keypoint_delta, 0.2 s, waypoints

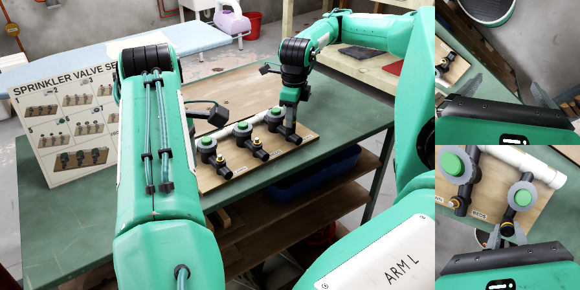R 172 539 806, -1 100 0, 42 0 91, 29. L -106 389 410, 0 100 0, -38 0 -92, 110. Base. Camera 629, -5 61 79, 100 8 0

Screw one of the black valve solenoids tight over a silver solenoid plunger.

R501501501493499512507499484 L500500500500500500500500500 B500500500
